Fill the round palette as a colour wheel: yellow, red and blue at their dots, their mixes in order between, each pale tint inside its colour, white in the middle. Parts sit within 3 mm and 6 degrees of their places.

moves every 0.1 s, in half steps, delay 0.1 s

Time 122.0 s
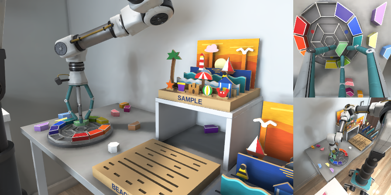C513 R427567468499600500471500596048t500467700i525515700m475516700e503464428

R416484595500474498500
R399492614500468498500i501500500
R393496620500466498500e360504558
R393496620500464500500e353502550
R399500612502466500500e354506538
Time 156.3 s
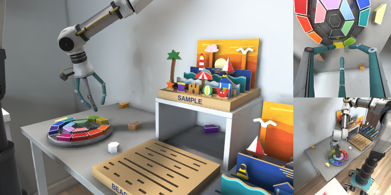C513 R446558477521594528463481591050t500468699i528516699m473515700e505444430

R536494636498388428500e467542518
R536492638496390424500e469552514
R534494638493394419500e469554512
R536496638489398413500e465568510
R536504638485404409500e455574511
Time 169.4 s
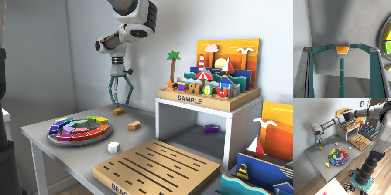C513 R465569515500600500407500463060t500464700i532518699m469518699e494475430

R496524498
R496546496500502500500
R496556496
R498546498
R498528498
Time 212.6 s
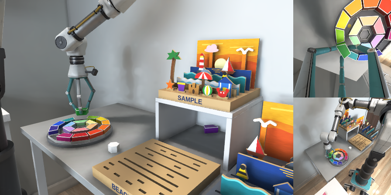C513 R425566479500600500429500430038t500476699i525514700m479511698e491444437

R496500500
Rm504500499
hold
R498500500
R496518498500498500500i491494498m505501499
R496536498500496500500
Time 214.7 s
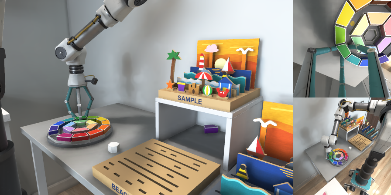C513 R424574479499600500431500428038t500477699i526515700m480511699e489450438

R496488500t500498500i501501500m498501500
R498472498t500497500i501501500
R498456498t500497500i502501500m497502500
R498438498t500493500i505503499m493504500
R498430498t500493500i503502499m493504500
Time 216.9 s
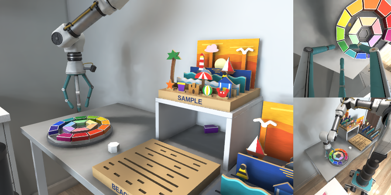C513 R424561479500600500431500427056t500466699i531518699m470517699e488442431

R507498524e490500505 B488504494
R508500529500496500500 B487505493
R508498531 B486506492
R508498531502496500500 B486506492
R508498533500496500500 B485506492
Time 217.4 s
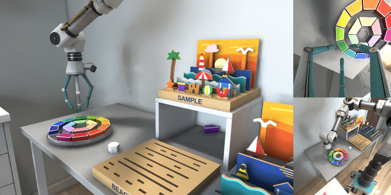C513 R424561478499600500431499428056t500466699i531518699m470517699e483443424

R508498533500496498500 B485506492
R508498533500496498500 B484506492
R508498533500496500500 B484506492
R510498535502496500500 B484506491
R510496535502496500500 B484506491
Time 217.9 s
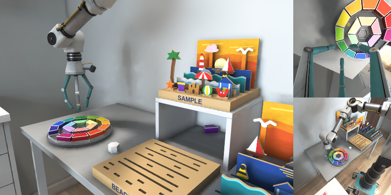C513 R424561478500600500431500428056t500466699i531518699m470517699e476445416

R510498535500494500500 B484506492
R508498533 B485506492
R508498533500496500500e479506509 B486506492
R508498533502496500500e481504509 B486506492
R508498533502496498500e482506507 B486506492
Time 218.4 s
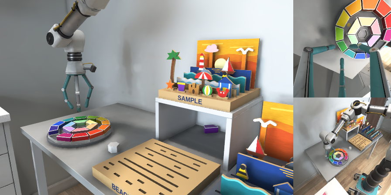C513 R424561478499600500431499428056t500466699i531518699m470517699e469446409

R506498528500496498500 B487505493
R506498526500496498500 B487504494
R506498526 B488504494
R507498522500498500500 B489504494
R505498520500498500500 B491504495
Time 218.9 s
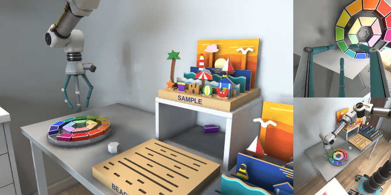C513 R424561478500600500431500427056t500466699i531518699m470517699e461449404

R505498518 B492503496
R503498516502498500500 B493503496
R503498512502498500500 B494503496
R501498510 B495502497
R500498508500498500500 B497501498
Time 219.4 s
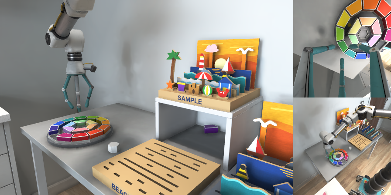C513 R424561478500600500431500428056t500466699i531518699m470517699e458450401

B498500499
R500498502
hold
hold
R500498496
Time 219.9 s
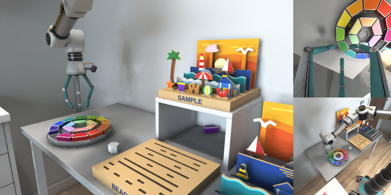C513 R425561479499600500431500427056t500466699i531518699m470517699e457451400

R509500480t500504500i496498500m504498500
R526502459500502500500
R552506427500504500500t500502500
R574508396500506500500t500513497i483490496m516491496e606470440
R587510377500506500500t500503499i496497499m504498499e617466425
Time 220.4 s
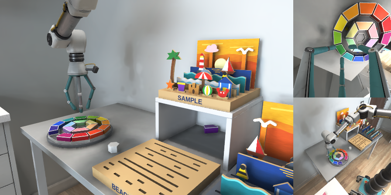C513 R430562471500600500430500428048t500470699i527516699m474515699e468448394

R592512367500508500500t500498501i503501501m497502501e615468414
R592512365e607478410
R592512365498508500500e600480404
R592508365498508500500e599488390
R590504365498508500500e597506375
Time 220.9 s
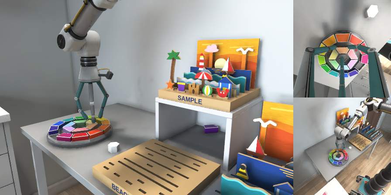C513 R452565442500600501427500432047t500470699i526515700m474515699e491442375

R590500367498506500500e592514363
R585500375498506500500e582528357
R570506400e559528383
R548518427500504500500
R526516459
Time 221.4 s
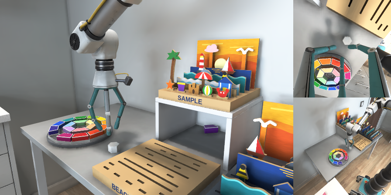C513 R468567418500600500424500435047t500470699i526515700m474515699e507446349

hold
hold
hold
hold
hold
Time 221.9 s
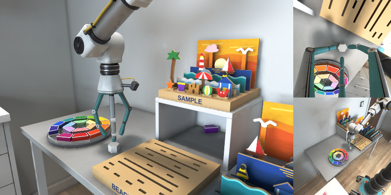C513 R470568416500600500424500436047t500470699i526515700m474515699e507447347

R498498498
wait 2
R498520498
R498540498
R498550496
R498542498500500498500
R498526500
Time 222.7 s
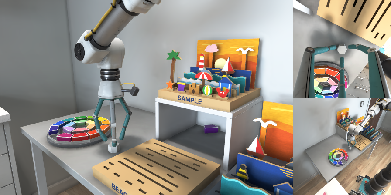C513 R470574416500600500424500435047t500470699i526515700m474515699e507451348

hold
hold
hold
hold
Rt500505500i495497500m504498500
Rt500511500i490495500m509495500
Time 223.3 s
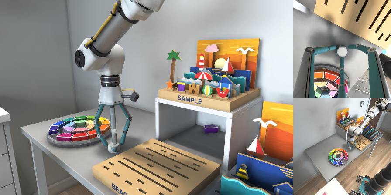C513 R470577416500600500424500435042t500473699i524513700m476514699e506453349

Rt500512500i489494500m510494500
Rt500501500i499500500m505497500
Rt500503499i495497498m505497498
Rt500505498i493496497m506496497
R496486498i493496498m504498499
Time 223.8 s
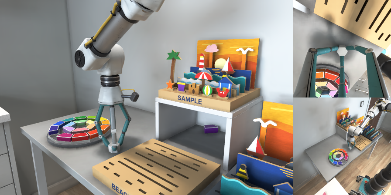C513 R470577416500600500424500436031t500479699i519511699m481511699e506453349

R496462498m504498499
R488438507t500504499
R475422525500498500500e499458510
R445426549e483462545
R415442581500494500500e461476586
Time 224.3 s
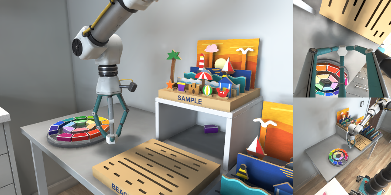C513 R467566419500600501424500435030t500479699i518511699m480511699e506447350

R390462604498492500500e441492613
R377480617498490500500e423506628
R373490619500490500500e413514625
R375496615500492498500e405518617
R392504600502492498500e410522599
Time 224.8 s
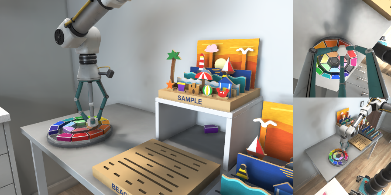C513 R444562442501600499428500430030t500479699i518511699m480511699e490447376

R415516577
R445522549502496500500i495496498m505497498
R471516524
hold
hold
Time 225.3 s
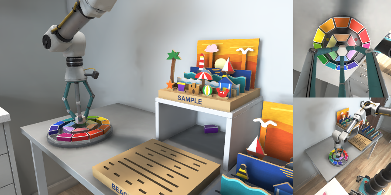C513 R432565453501600500430501428030t500479699i519511699m481511699e480451386

hold
R496516500
R496532502
R494540502i494495499m505497499
R496534502
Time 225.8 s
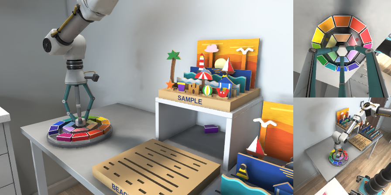C513 R432569453501600500430500428030t500479699i519511699m481511699e479454386

R496524500t500505499m506497499
R498516498
R498508498
hold
R498500500
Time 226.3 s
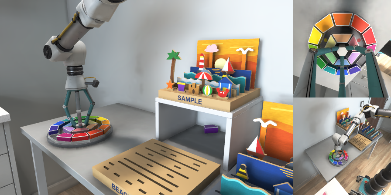C513 R432573453501600500430501428030t500479699i519510700m481511699e478457386

hold
Ri493496498
Rm506496498
Rt500502499i496498499m503498499
Rt500499500i500499500m501500500
R498494498i501500500m499501500
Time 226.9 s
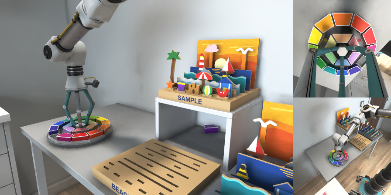C513 R432573453501600500430501428031t500478699i519511700m481511699e478457386

R498490498t500498500i502501500m498501500
R498478498t500498500i502501500m498501500
R498462498t500497500i503501500m498501500
R507446490502492496500i503502500e516460493
R519438479506480492500i501501500
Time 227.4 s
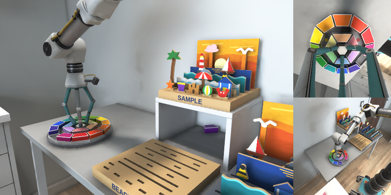C513 R433567452502600501432502427039t500475699i523513700m478513699e480453386

R542446458513462483500
R570460434520440471500
R593478413522420459500
R606492400521408449500e586502397
R614502398515404441500e587548377
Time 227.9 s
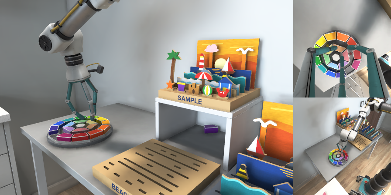C513 R449561441519597518470523407039t500475699i523513700m478513699e493444373

R620506403512406433500e582584359
R625508411506410426500e573594346
R631512417503414422500e557594341
R637514426497418418500e541588340
R642516434493424413500e529576341
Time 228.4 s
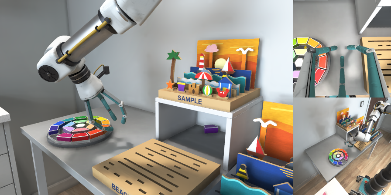C513 R477562424544579543544522413039t500475699i523513700m478513699e507462343

R647518444489430409500e516562359
R649520457485438407500e509546384
R650524473483446411500e503530416
R649528489483454417500
R642534506486466431500
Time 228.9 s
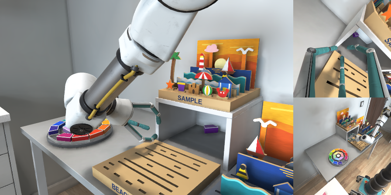C513 R510565417563550560576474441039t500475699i523513700m478513699e509471321

R627536521491476449500e492524496
R612534535494486470500e492524502
R600526540497490486500e494516508
R597520548500494494500
R601520556502494494500
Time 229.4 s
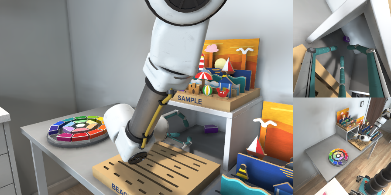C513 R534571424566537566574454452039t500475699i523513700m478513699e507475323

R597520558502494494500
R583518555
R558510539502498498500
R531502524
hold
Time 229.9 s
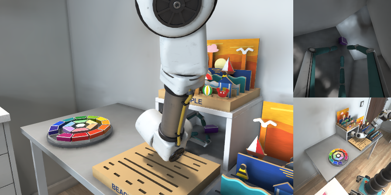C513 R550575434565534568574452453039t500475699i523513700m478513699e505478330

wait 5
R496496498
hold
hold
hold
Rt500497500i502501499m498501500
Rt500491500i507504499m493504500
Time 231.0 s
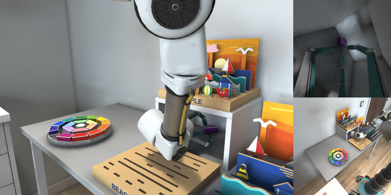C513 R551575434565534568574453453039t500474699i523513700m478513700e505478330

Rt500486500i511507500m488506500
Rt500487500i512507500m488507500
hold
hold
R498496502
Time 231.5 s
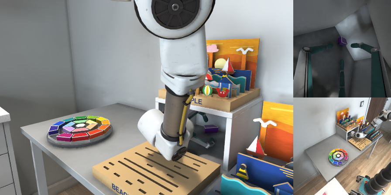C513 R551575434565534568574453453071t500458699i536521699m464521700e505478330

R510494509
R521494519500502498500
R534492530502502498500
R540494536
R538494534502502500500
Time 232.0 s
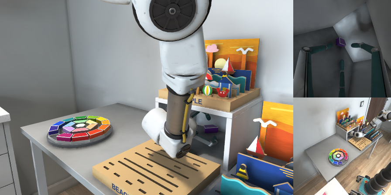C513 R556574439566533568574452452071t500458699i537521699m464521700e504480333

R531494526
R525494511500502502500e494512508
R522496499e496512496
R521496489
R519496487
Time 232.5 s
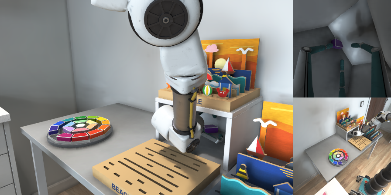C513 R563574441566534567574453451071t500458699i537521699m464521700e503481334

R513496491
hold
R492496498
R480494499
R473494490
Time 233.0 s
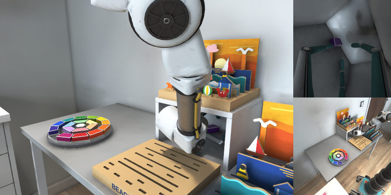C513 R563574440566534567574453451071t500458699i537521699m464521700e503481333

R469496482
R469496474
R471496474
R479496481
hold
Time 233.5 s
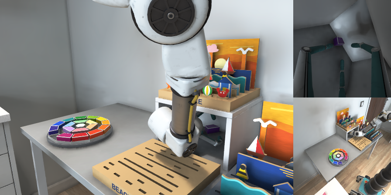C513 R558574436566534567574453451071t500458699i537521699m464521700e504480330

hold
hold
hold
R499498518504498500500t500502500i497498500m503498500
R502498536510496501500t500509499i488493498m512493498
R507500552512494501500t500503500i496498500m504497500
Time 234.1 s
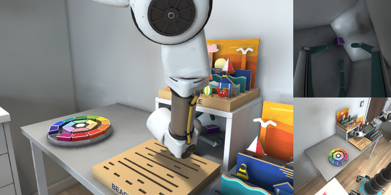C513 R558574438565533568574454451063t500461699i533519699m468519699e504481331

R513500557510496501500t500499500i502501500m497501500
R519500555506498498500
R523502551502500494500
R524502543498502492500
R522502533497502490500
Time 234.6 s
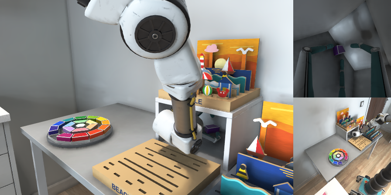C513 R562575449565528571574455450067t500460699i534520699m465520699e498487340

R515500519
hold
hold
R498496500
hold
hold
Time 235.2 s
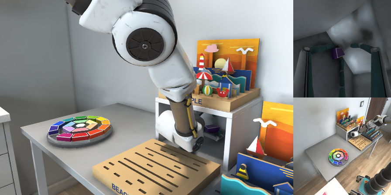C513 R565576452566527570572452450067t500460699i534520699m465520699e495489344

Rt500505500i496498500m504497500
Rt500511500i491495500m509494500
Rt500512500i490494500m510494500
Rt500511500i490494500m510494500
Rt500510500i491495500m510495500
Rt500504499i496498499m505497499
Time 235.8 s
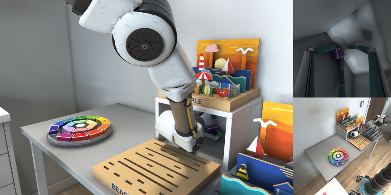C513 R564576452566527570572452450040t500474699i523513699m476514699e495489344

Rt500505498i494497498m507495497
hold
R495492490t500508499i494496499m508493498
R488486471
R473480446m507492498
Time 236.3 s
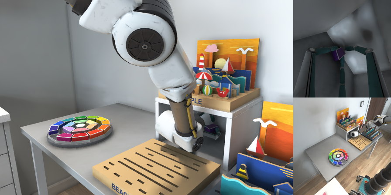C513 R564576451566527570572452450030t500477699i515508697m479514699e496488342

R454478423498498498500i499500500e542462432
R429478404498500496500e541462420
R406478392498502496500
R388476389500504498500
R384472391502504500500m507490497
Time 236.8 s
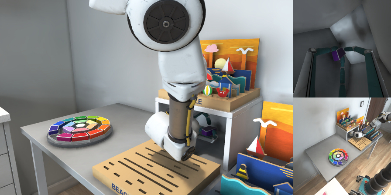C513 R550572432567528569571450450029t500478699i513508697m479514699e505481326

R382468395504502502500
R386464397e512482429
R386460397
R384460393
R386464395
